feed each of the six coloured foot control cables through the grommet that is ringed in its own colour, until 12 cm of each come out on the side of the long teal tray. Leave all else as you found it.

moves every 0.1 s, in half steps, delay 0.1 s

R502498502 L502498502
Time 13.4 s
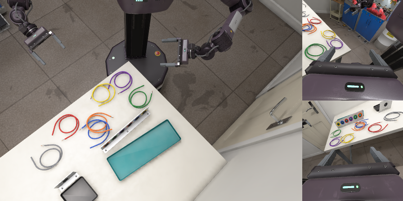C570 R407752386567545440427525437110e391652443 L534745394407535512505479598110e633723453

hold
R508502498500500498500
R517506492501498496500 L501500504
R529512484501496494500
R540516475500494490500
R553518468501492487500e483534497
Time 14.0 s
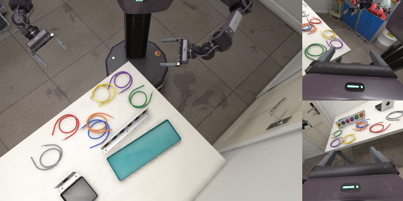C570 R412754383570542442429528435110e390656442 L534745394407535512505479598110e633723453

R564518462503490485500e483538497
R576516455503490483500e482546494
R588512451502488481500e483552489
R599506446500488482500e483558487
R606500443500486482500e485564487
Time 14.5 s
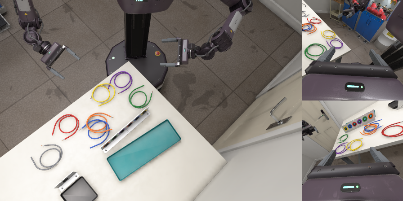C570 R432759371581531451442540429110e385669440 L534745394407535512505479598110e633723453

R608494438501486484500e488568484
R594492443502490489500e492562483
R572494452503494497500e495550487
R549500463503496503500e496540493
R535504470502498508500e499530494
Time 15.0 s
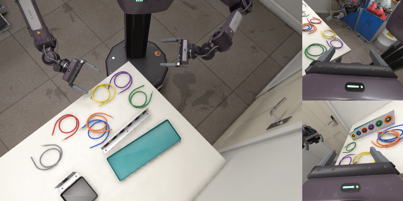C570 R455759356589522459454547425110e383683437 L534745394407535512505479598110e633723453

R525508474502500510500e502520491
R521512475503500514500e501518487
R519510475501498516500e501518485
R520508477501496516500
R521506481502494518500
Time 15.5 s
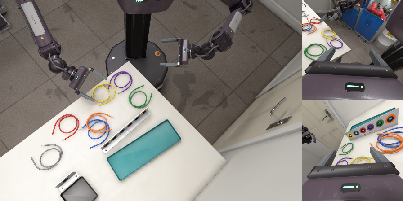C570 R463761347586533461450543425110e383690433 L534745394407535512505479598110e633724453

R519504482502494518500
R517504482500494520500
R513502485499492523500e506510480
R509498486499492523500e506506478
R505498487499492523500e506506478
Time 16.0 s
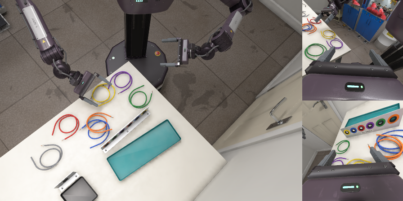C570 R467763342581549467448534422110e384693429 L534745394407535512505479598110e633723453

R502498489499492523500e508490472 Le501502496
R498494490499492525500e506484472
R491488488498490529500e508478472
R485482485495490534500e508476472
R479482486494490532500e507476476
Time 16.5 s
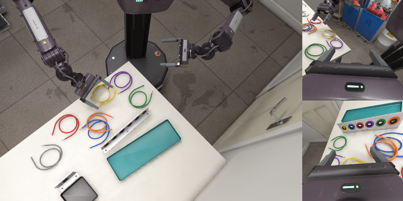C570 R468763339574561471448525418110e385692425 L534745394407535512505479598110e634723453

R481484490497492525500e508482478
R482486492496496521500e505486485
R482484494496496519500e507488486
R481486496498496519500e507486486
R483488495497496517500e507484486
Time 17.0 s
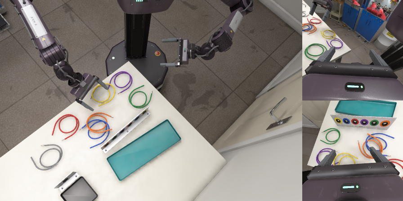C570 R462759336559576473449509414110e387687421 L534745394407535512505479598110e634722453

R485486495497496515500
R487488499498498511500
R490492500500500508500
R492492500499500506500
R496494501
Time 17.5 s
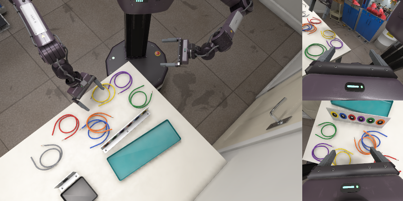C570 R458757335549583473451501413110e388684419 L534745394407535512505479598110e634723453

hold
R500498502
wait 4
R501498504
R501496504
R501496504
hold
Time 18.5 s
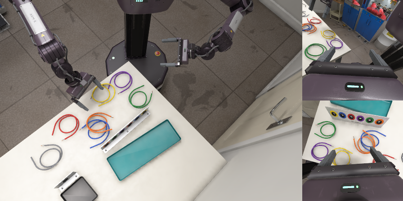C570 R457756335548583473451500413110e388684419 L534745394407535512505479598110e634723453

hold
R513520485500486500460
R526544468498472500460
R529562463498472498460e540486428
R529568471500480498500
R525570482500488500460
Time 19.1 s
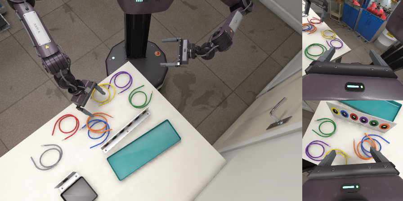C570 R462764329553583480465500406109e393682408 L534745394407535512505479598110e634723453

R519566494498496500460
R510540500498500498460
R503512503498502498460
R500498502500502500465
hold
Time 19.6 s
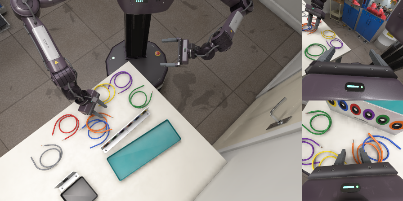C570 R466778327554582483470500405037e398685401 L534745394407535512505479598110e634723454

hold
R531518491
R557536482498502500500
R544538487
R514526499500500500500
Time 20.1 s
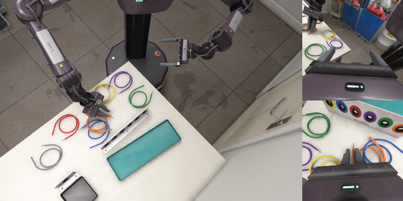C570 R472782324554582482469500405016e403687396 L534745394407535512505479598110e634723453

R497512515500490500500
R493502526500480500500
R494498530500474500500
R494498528500474500500
R485498517500478500500e501504496
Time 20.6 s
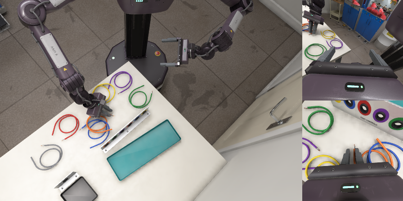C570 R473786329556583491484500401016e404687394 L534745394407535512505479598110e634723453

R475500507500482500500e501510496
R470500504500484500500e503506493
R472498502500484500500
R470498502500482500500
R470498502500482500500
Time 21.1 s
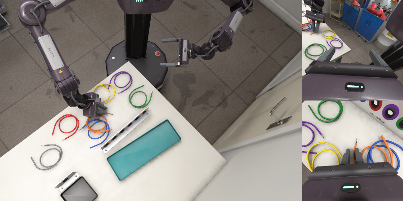C570 R467786330557582499499500400016e404688394 L534745394407535512505479598110e634723453

R470498502500484500500
R472500502500486500500
R482500502500490500500
hold
hold
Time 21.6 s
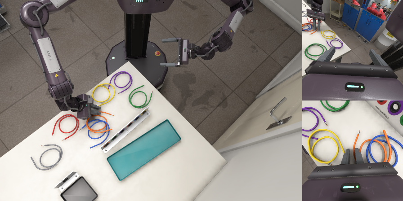C570 R459786330557582508513500401016e407687392 L534745394407535512505479598110e634723453

R500498502500500502484
hold
hold
hold
hold
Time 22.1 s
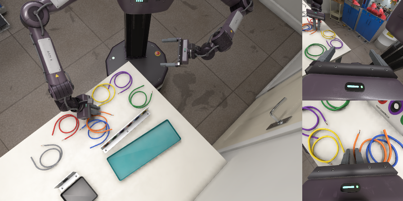C570 R459786330556583508513500401016e407687391 L534745394407535512505479598110e634723453

hold
hold
hold
R502472502500502500500
R503446497500506498500
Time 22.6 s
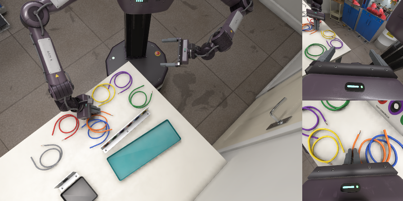C570 R459786330556583508514500401005e407687391 L534745394407535512505479598110e634723453

R505434487500516498500
R508436478500526498500
R508436472500532498500
R510438469500532498500
R510438469499532496500
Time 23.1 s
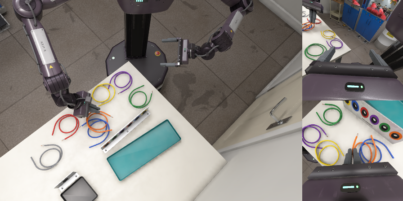C570 R461770325558582497495500400005e402682397 L534745394407535512505479598110e634723454

R508438470499534496500
R508436472499532496500
R509442474500530498500
R505464483500518498500
R503488495500506500500
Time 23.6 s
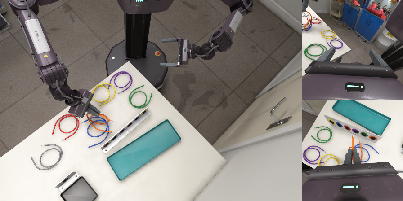C570 R463754316556580479465500406005e398680402 L534745394407535512505479598110e634723453

R500498502
R501498504
hold
hold
hold
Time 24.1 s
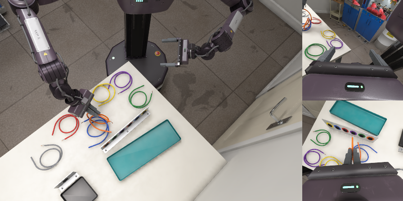C570 R463752315556580478463500407005e398680402 L534745394407535512505479598110e634723453

R498498488498516500500
R494496473498532500500
R492496471500538500500
R492496471500538500500
R491496469498538500500
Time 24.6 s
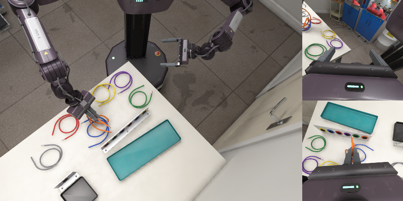C570 R462752310549580466443500418005e398681402 L534745394407535512505479598110e634723453

R489496468498538500500e508496490
R480496463500538500500e513492485
R472496457500536500500
R462498455500528500500
R454496455498520500500
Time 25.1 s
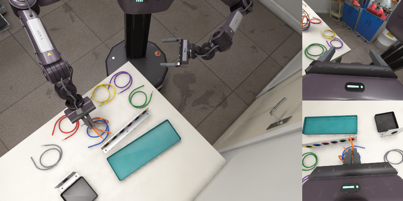C570 R457752300536580452420500440005e399681400 L534745394407535512505479598110e634723453

R446496458498514500500
R443496463498508500500
R442496469
R441496474
R438496476498498500500
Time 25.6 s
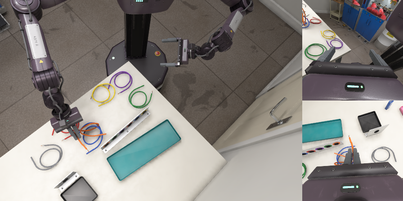C570 R442751288530580448413500450005e402681397 L534745394407535512505479598110e634723454

R442496479498496498500
R465496489
hold
hold
hold
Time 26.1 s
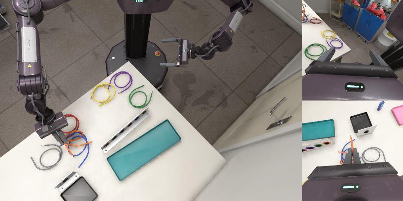C570 R431751284532579447414500448005e403682396 L534745394407535512505479598110e634723454

hold
hold
hold
hold
hold
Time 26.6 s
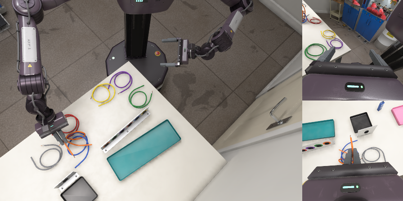C570 R431751284532579447414500449005e403682396 L534745394407535512505479598110e634723454

hold
hold
hold
hold
R526496535500490502500
R553494566502480502500
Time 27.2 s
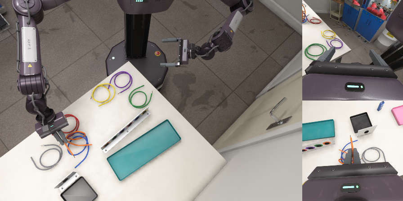C570 R433751286533579449416500446005e402681397 L534745394407535512505479598110e634723454

R562492579502476500500
R563492577502478500500
R564496572502482502500
R567496567502486502500e489494517
R571494565500490500500e493492514
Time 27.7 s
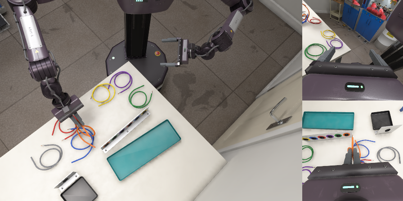C570 R450750306540580456427500432005e395681406 L534745394407535512505479598110e634723453

R573496564500492500500e492498512
R572496562
R574496560502496500500
R574496560502494500500
R572496560
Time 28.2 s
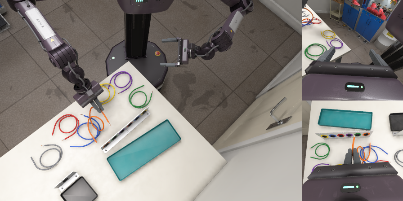C570 R468749321542580458430500428005e393681408 L534745394407535512505479598110e634723453

R572494560500496500500
R569490557500496500500
R552470542
R530448524e509476492
R510436508500504498500
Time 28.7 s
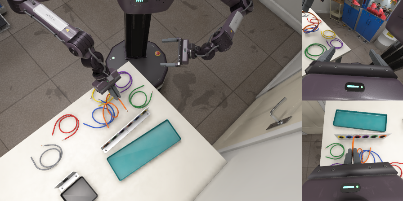C570 R485744334543581460432500427005e395680406 L534745394407535512505479598110e634723453

R495434497500506498500
R488432492498506498500
R488432492498504498500
R490434492500506498500
R490438492500506500500
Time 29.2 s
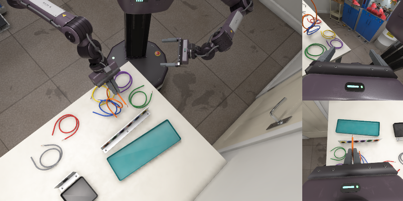C570 R483724332543579456428501431005e395674408 L534745394407535512505479598110e634723453

R495460497
hold
hold
R498500500498500498500
hold
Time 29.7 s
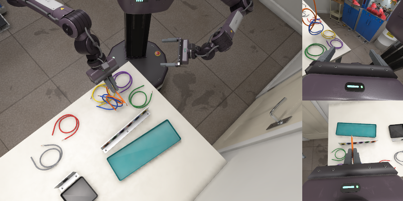C570 R483720332542579455427500431005e395673408 L534745394407535512505479598110e634723453

hold
R501498504
hold
hold
hold
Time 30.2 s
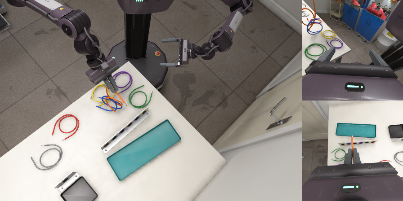C570 R483720332542579455427500431005e395673408 L534745394407535512505479598110e634723453

hold
hold
L464512477495490497489
L428524452492478491479
L414528443494474491500
L414528443494474491468
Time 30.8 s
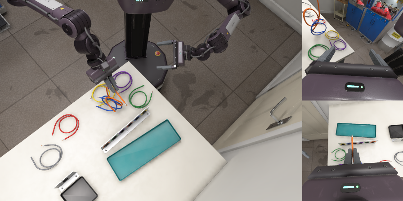C570 R483720332542579455427500431005e395673408 L526748389407537504497482598110e630727450

L416526442492474490500
L418526442491474488482
L419528444494472489500
L419528444496472489489e427542456
L421528443496472489500
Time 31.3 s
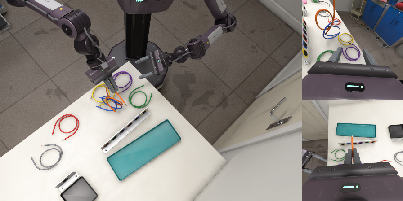C570 R483720332542579455427500431005e395673408 L501757371414547478470489595061e611741435

L419528444495474487490
L421528445495474487500
L421526445496472489489
L421526445498472488500
L428524450498474488500
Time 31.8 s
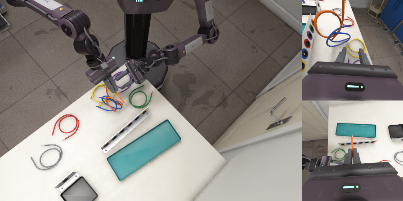C570 R482720332542579455427500431005e395673408 L479765355428555457447497585036e589747423

L457514470498482492500
L488504492
hold
hold
hold
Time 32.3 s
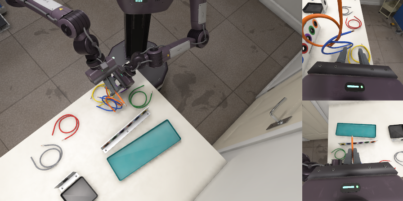C570 R483720332542579455427500431005e395673408 L471768349436558449438500579036e583746421

hold
L498496502
hold
hold
hold
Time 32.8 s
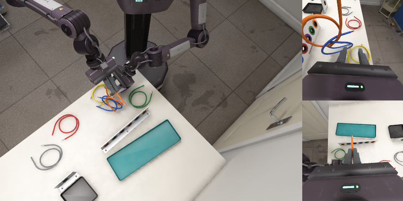C570 R482720332542579455427500431005e395673408 L471767349436557449438500579036e583746421

L490508492
L477518480
L471520478e465498489
L471520480
L473520479
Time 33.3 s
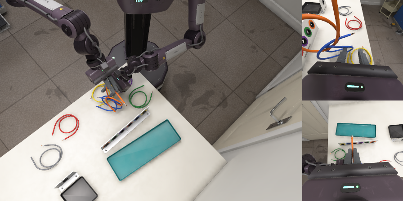C570 R482720332542579455427500431005e395673408 L465771345436558450438500579036e578746419

L477520480
L487510488
hold
hold
L503498503500500500464
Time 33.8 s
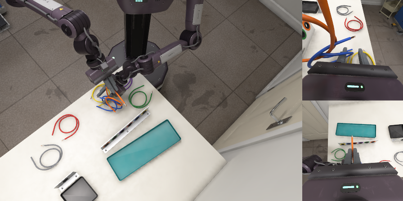C570 R482720332542579455427500431005e395673408 L461775341436557449438500579036e572745417

hold
hold
hold
hold
hold
hold
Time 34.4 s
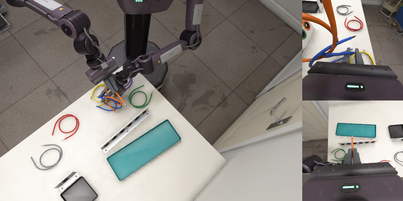C570 R482720332542579455427500431005e395673408 L461775341436558450438500579005e572745417

hold
hold
hold
hold
hold
